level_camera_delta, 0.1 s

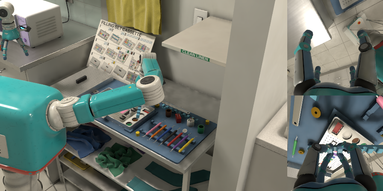R -11 943 1428, -14 99 3, -77 -9 -63, 17, tips 0 -15 122, 16 0 122, 0 15 122, -15 0 122. L -650 779 1601, 0 100 0, 94 0 -35, 126, tips 0 73 123, 73 0 123, 0 -73 123, -73 0 123. Base. Camera 1789, 0 55 84, 100 0 0

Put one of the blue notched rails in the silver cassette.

R453500532501461492485t500520488i472500480m500472482r527500482 L500500500
